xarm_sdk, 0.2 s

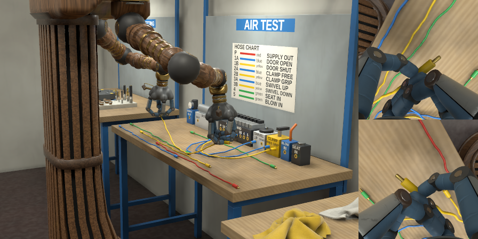R 410 -446 122, 4 -17 -98, -16 97 -18, 0, tips 0 35 115, 11 1 157, 0 -7 139, -11 1 157. L 413 205 124, 0 19 -98, 17 97 18, 0, tips 0 -35 115, 12 -2 157, 0 6 140, -12 -2 157. Base. Camera -643 -2087 628, 45 87 -20, 89 -46 0
right.set_servo_cartesian([410.4, -445.6, 121.9, -169.8, 0.7, -170.6])
right.set_gripper_position(0)
right.move_thumb(0.0, 34.6, 114.9)
right.move_index(11.4, 1.0, 156.9)
right.move_middle(0.5, -6.9, 139.3)
right.move_ring(-11.2, 1.0, 156.9)
left.set_servo_cartesian([413.5, 205.4, 124.4, 169.4, -1.9, 170.1])
left.set_gripper_position(0)
left.move_thumb(0.0, -35.2, 115.3)
left.move_index(11.6, -2.0, 156.5)
left.move_middle(0.0, 6.5, 139.5)
left.move_ring(-11.5, -2.3, 156.6)
base.move(0.0, 0.0, 0.0)

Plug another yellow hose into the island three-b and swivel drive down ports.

right.set_servo_cartesian([443.0, -438.4, 128.0, -169.5, 1.0, -162.1])
right.move_thumb(0.0, 34.1, 119.5)
right.move_index(3.7, 0.9, 150.8)
right.move_middle(0.5, -12.4, 131.2)
right.move_ring(-3.5, 0.8, 150.8)
left.set_servo_cartesian([456.9, 187.8, 131.5, 169.3, -3.6, 161.6])
left.move_thumb(0.0, -34.5, 121.5)
left.move_index(4.8, -1.8, 151.6)
left.move_middle(0.0, 12.0, 131.7)
left.move_ring(-5.7, -1.9, 152.6)
base.move(-0.1, 0.0, 0.0)
